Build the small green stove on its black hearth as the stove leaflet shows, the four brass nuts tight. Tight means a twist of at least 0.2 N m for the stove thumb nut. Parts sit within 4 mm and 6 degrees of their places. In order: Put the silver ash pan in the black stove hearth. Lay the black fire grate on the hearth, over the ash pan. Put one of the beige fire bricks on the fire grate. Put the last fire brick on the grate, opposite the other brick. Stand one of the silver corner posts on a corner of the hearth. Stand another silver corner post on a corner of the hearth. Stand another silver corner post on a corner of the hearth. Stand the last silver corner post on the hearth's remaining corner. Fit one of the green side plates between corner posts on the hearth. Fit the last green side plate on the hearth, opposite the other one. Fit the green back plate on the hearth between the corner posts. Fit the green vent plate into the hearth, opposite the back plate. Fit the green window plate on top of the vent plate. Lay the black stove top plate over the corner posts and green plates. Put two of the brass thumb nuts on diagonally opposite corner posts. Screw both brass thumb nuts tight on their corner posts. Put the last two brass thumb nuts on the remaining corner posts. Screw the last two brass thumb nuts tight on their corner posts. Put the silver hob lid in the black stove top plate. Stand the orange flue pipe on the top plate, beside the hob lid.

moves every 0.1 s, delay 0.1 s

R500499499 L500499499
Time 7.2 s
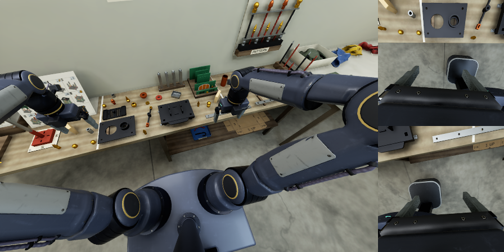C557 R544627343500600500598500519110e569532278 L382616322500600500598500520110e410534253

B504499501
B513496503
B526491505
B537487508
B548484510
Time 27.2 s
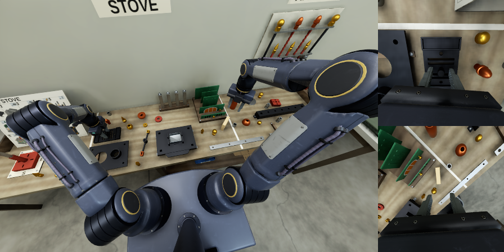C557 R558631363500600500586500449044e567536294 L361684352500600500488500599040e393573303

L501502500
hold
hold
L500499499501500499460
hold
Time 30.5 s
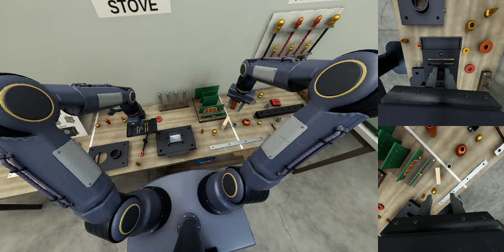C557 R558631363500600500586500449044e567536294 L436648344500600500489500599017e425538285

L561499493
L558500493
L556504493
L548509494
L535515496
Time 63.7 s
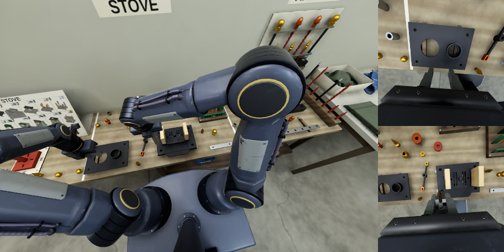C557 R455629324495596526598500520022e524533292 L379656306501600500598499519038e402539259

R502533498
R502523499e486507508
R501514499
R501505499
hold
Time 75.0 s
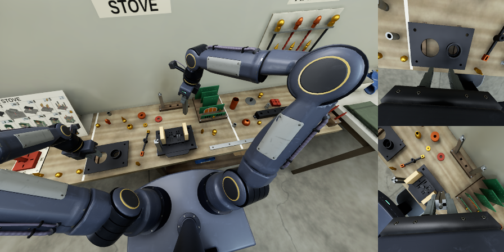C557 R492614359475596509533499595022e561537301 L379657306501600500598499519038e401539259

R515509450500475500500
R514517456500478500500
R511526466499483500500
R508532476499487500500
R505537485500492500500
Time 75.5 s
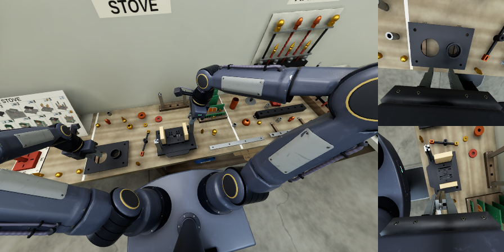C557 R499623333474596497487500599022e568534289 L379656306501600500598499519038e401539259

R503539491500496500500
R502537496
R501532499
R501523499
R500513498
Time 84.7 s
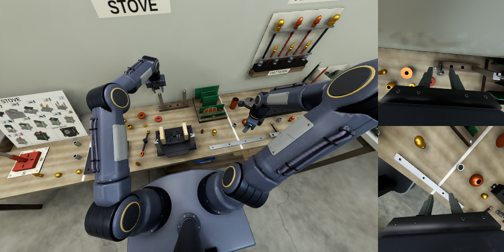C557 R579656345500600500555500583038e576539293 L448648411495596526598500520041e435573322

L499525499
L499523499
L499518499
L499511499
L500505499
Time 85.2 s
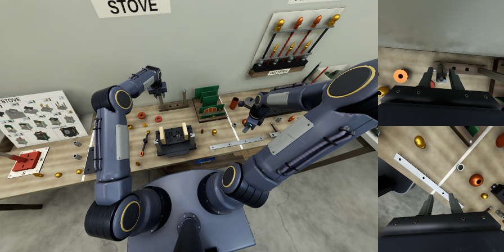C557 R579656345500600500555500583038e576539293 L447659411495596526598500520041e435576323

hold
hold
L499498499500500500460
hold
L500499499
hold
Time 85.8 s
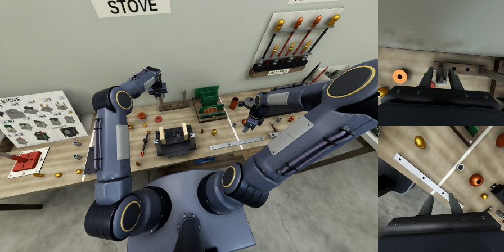C557 R579656345500600500555500583038e576539293 L447660411495597526598500520031e435577324

hold
hold
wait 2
L499492498
L499482498
L500466498500501500500e496489494
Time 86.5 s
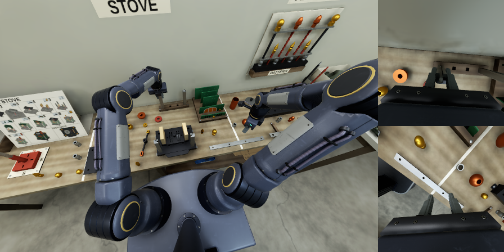C557 R579656345500600500555500583038e576539292 L447658411495597525598500520022e435577323

L500456496500503500500
L500452490500507499500
L501453483501512500500
L501461471501520500500
L502471461500528500500
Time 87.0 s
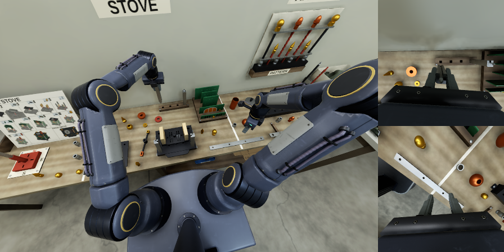C557 R579656345500600500555500583038e576539293 L448636406498596526600500505022e431566317

L502483452499535500500
L504493445499541500500
L504502442500542500500
L503506441500543500500
L503509443499541500500
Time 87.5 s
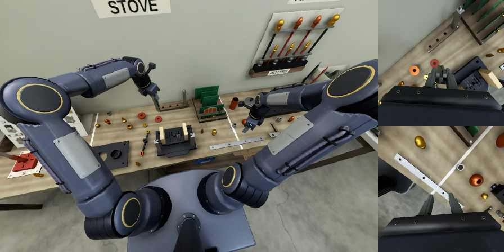C557 R579656345500600500555500583038e576539293 L450631378515596521579501439022e415550298

L503511448499538500500
L502514453500534500500
L501516460500528500500
L501520471499520500500e487508498
L501522482499513500500
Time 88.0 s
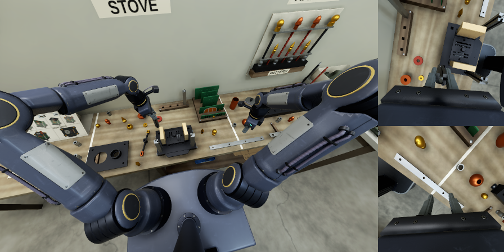C557 R579656346500600500555500583038e576539293 L451639354524597508528501404022e404548287

L500519491500507500500
L500512497
L500506498
hold
hold
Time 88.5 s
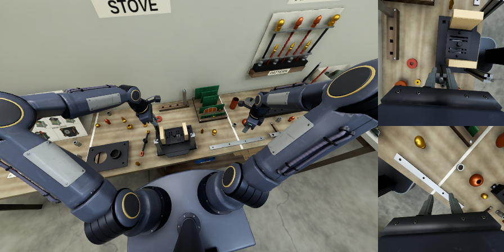C557 R579656346500600500555500583038e576539293 L452647350525597505519501402022e401551289

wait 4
L499499499
L499502500
L499504500499500500500
L500504499
L500504498
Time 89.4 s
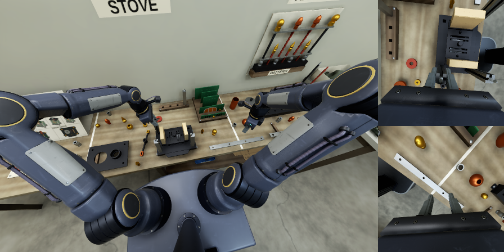C557 R579656346500600500555500583038e576539293 L451648351525597505520500402022e401552290

L500504498
L499504499
L499504500
L499504499
L500504499
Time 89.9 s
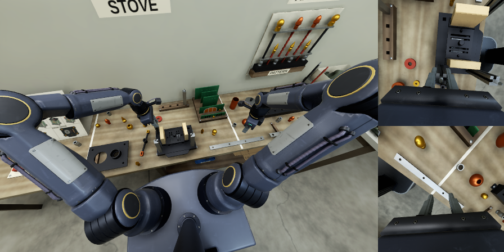C557 R579656346500600500555500583038e576539293 L451651351525597505520500402022e401553291

L500504499
L500503499
L500502499
hold
hold
L500498499
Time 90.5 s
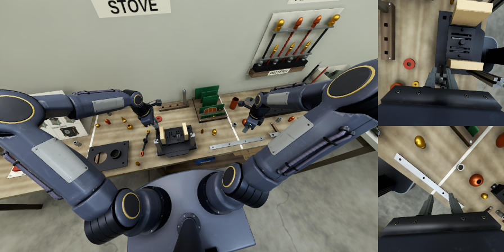C557 R579656346500600500555500583038e576539293 L451653351525597505520500402022e401554293

hold
hold
hold
L500499499500500500516
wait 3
L499500499
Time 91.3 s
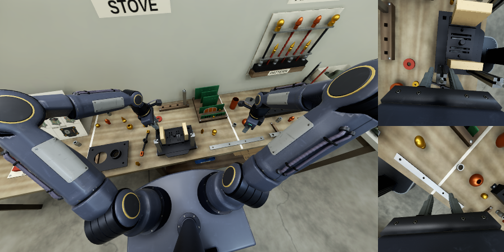C557 R579656346500600500555500583038e576539293 L451653351525597505520500402038e401554293

hold
hold
hold
hold
hold
R493498504500502500503 L500491499
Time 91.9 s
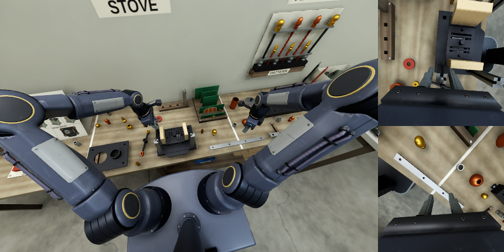C557 R579656346500600500555500583038e576539293 L451653351525597504520499402038e401554293

R485496511501504501500 L499482498
R473493521502507502500 L492470495500498501500
R462491529502509502500 L484463490500495502500
R453489535502511503500 L472465483500491503500
R451489537503512503500 L462476476499488503500
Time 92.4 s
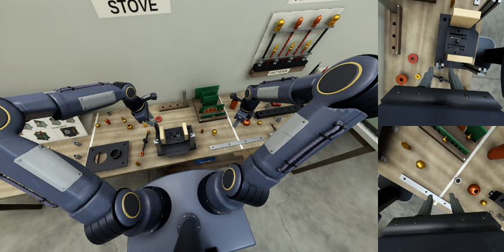C557 R565653357498600502565500576041e574540298 L446640348523597506525500403038e401548284

R450489539503512503500 L452486470498486504500
R451489539503512503500 L448495467498485505500
R451489539503512503500 L446501466497484505500
R449488540504512503500 L444505465497483505500
R451489539504512502500 L446508466497483504500
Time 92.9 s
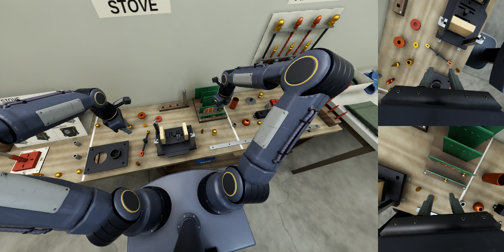C557 R538647379494599509581500559041e565544311 L419635332513599507551500414038e403539261

R451489539504513502500 L446509465496483504500
R452489539504513502500 L447512465496483504500
R451488540504512502500 L448515466496483505500
R451488540505512502500 L453518470496486504500
R453489539505512502500 L461520474497488503500
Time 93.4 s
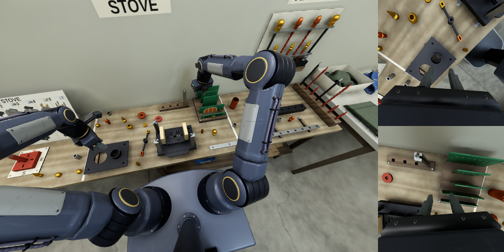C557 R511641401493598517592500539041e548551325 L391642314503600503575500434038e405536251

R455490537504511502500 L470524480497490502500
R460493533504510501500 L480526486498494502500
R470501526504508501500 L489522492499497501500
R480508517503505501500 L497515496
R490511508 L500507498
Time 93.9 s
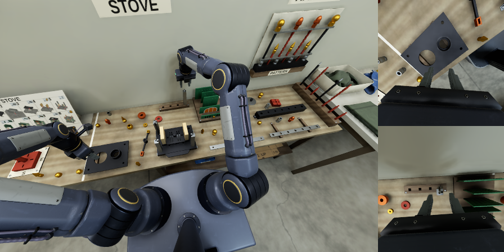C557 R490639418495597524598500521041e529564335 L378655306501600500583499445038e400540255

R498511502501501500500
R502507500
hold
hold
hold
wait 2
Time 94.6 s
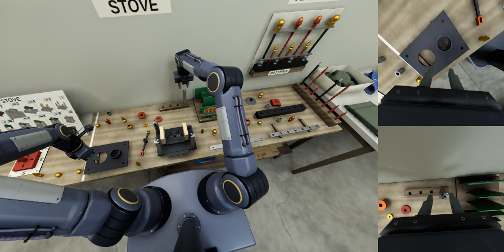C557 R489643420496597525598499520041e526567337 L378656306501600500583499445038e399540256

hold
hold
hold
R502499499 L502499500
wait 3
R503505500500500501500
R505512501
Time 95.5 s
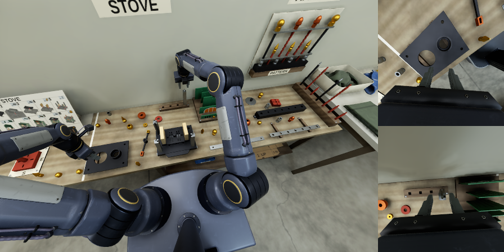C557 R489643420496597525598499520041e526567337 L379656306501600500583499444038e399540256

R504518501
R501522500
R500525499
R501524499
R501518499
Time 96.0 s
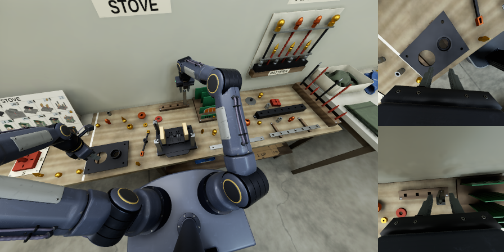C557 R490655420495597525598500520041e526572340 L379656306501600500583499445038e399540256

R501512499
R501505499
hold
hold
R500499499500500500460
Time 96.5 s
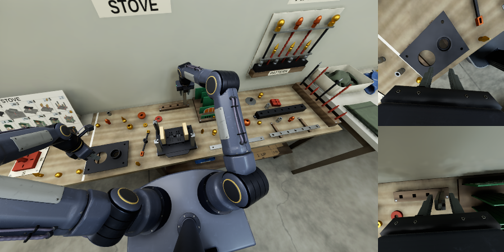C557 R490660420495597525598500520041e526573340 L379656306501600500583499445038e399540256

hold
hold
hold
hold
hold
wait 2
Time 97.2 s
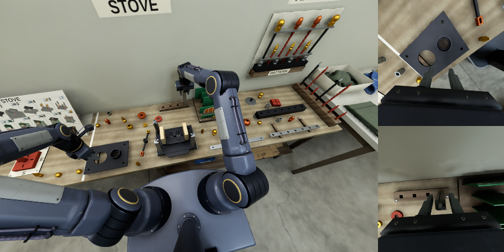C557 R490660420495597525598500520033e526573340 L379656306501600500583499445038e399540256

hold
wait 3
R502491499
R502482499
R501467500
R501455499
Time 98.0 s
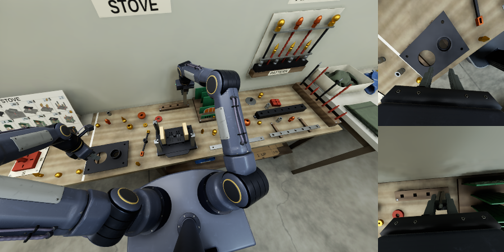C557 R490657420495597525598500520022e527572339 L379656306501600500583499445038e399540255

R500450497500497500500
R501452495500493501500
R501454489500484501500
R501460482500474500500
R502469476501465500500
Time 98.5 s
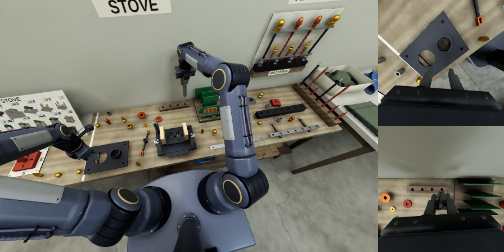C557 R490633418491597524595501532022e530563334 L379656306501600500583499445038e399540256

R502479472501460500500
R503489470500458500500
R502495469500457500500
R502499469500458501500
R503502469500458501500
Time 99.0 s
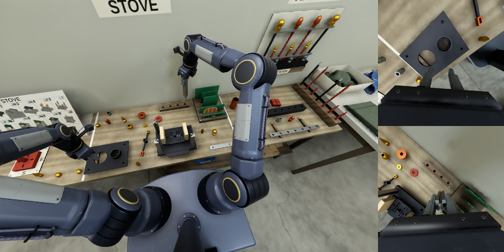C557 R491623403478597513549500587022e544555329 L379656306501600500583499445038e399540256

R504505469500457500500
R504506469500458500500e515506503
R504506469500458500500e513506504
R505507469500457500500
R505507470501458500500
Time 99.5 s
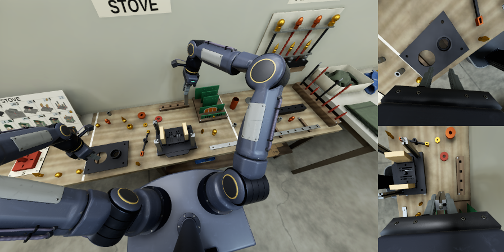C557 R492626387475597492472500596022e553556329 L379656306501600500583499445038e399540256

R505507470501458500500
R505507470500458500500
R506509471500458500500
R507511471500458501500
R506512472500459501500
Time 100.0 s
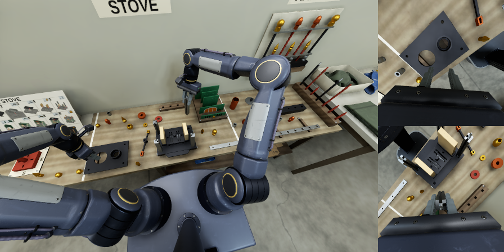C557 R494632371488597477412500547022e556557330 L379656306501600500583499445038e399540256

R506513475500464500500
R505515479500470500500
R503517485500478500500
R502518490500486500500
R502516495500493500500
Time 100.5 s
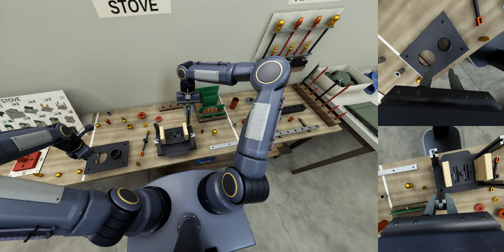C557 R497642358504597475401500484022e556560332 L379656306501600500583499445038e399540256

R501511498
R501505499
hold
hold
hold
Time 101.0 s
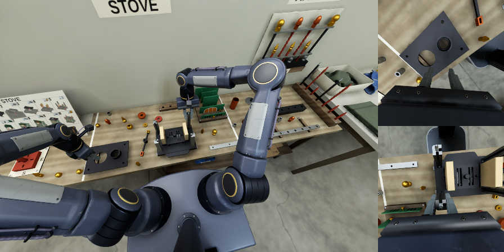C557 R497646358505597475402500481022e556561333 L379656306501600500583499445038e399540256

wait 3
R500500500
R500502500501499500500
R501503500
R501503500501500500500
R501504500
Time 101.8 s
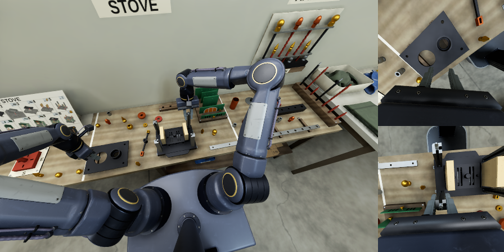C557 R497648358505597475402500480022e556561333 L379656306501600500583499445038e399540256

R500504499
R501503499
R501503499
R501504500
R500504500
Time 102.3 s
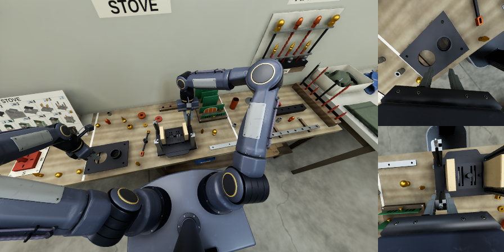C557 R497651358505597476402500480022e555563334 L379656306501600500583499445038e399540256

R500504499
R500503499
R501503499
R501502499
R501501499
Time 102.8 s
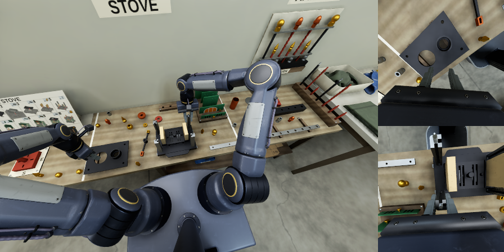C557 R497654358505597476402500480022e555564335 L379656306501600500583499445038e399540256

hold
hold
R501501499500500501516
hold
R500501499500500500500
R500500500
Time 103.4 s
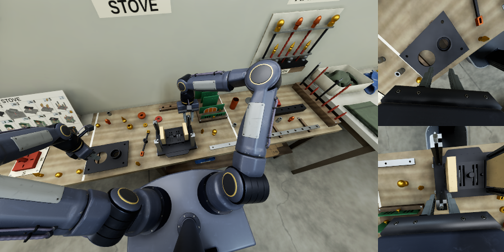C557 R497654358504597476402500480036e555564335 L378656306501600500583499445038e399540256

hold
R501499499 L501499499
hold
hold
hold
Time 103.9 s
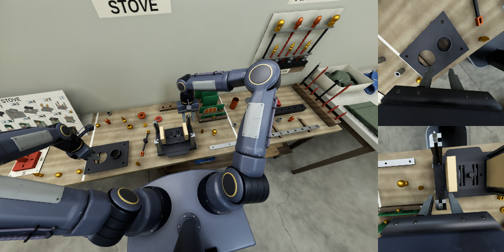C557 R497654358505597476402500480038e555564335 L379656306501600500583499445038e399540256

hold
R501491499
R502480500500501500500
R504468505501504500500
R508460511502510501488
R515462520503519501500
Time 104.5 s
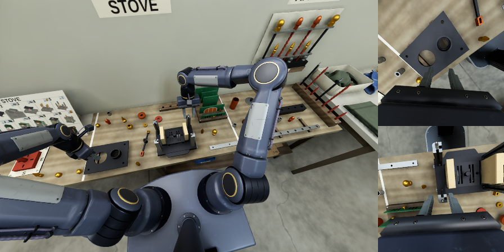C557 R499641361502597477401500487038e558559331 L379656306501600500583499445038e399540256

R523469530504527500500
R530479541505535499500
R535487548506541498500
R537495551506543497500
R538500551506544496500
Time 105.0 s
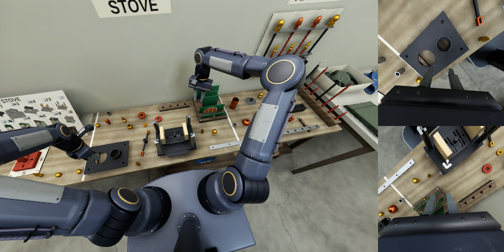C557 R513631380493599487411500545026e562555327 L379656306501600500583499445038e399540256

R537505549505542495500
R535509546505539495500
R532514541504536495500
R527520533503530495500
R519527523501521496500
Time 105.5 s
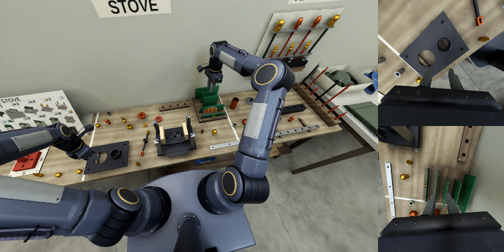C557 R532636405497600499465500594026e560561332 L379656306501600500583499445038e399540256

R510529513501512498500e499520513
R505524506501506499500
R502515501
R500507498
hold
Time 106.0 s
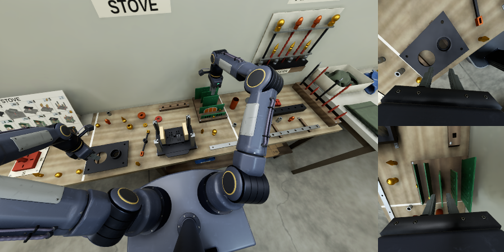C557 R536648411500600500481500598026e559570338 L379656306501600500583499445038e399540256

R500499499
hold
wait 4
R501506499
R502513499
R503519500
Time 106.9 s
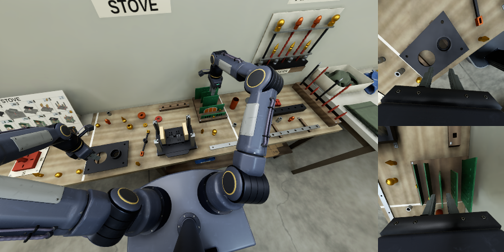C557 R536649411500600500480500598026e559570338 L379656306501600500583499445038e399540256

R502522500
R501519499
R501512499
R501505499
hold
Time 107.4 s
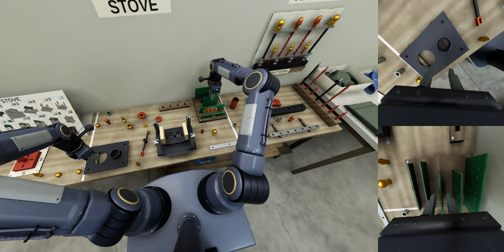C557 R536659411500600500480500598026e560574340 L379656306501600500583499445038e399540256

hold
R500499499500500500474
hold
hold
hold
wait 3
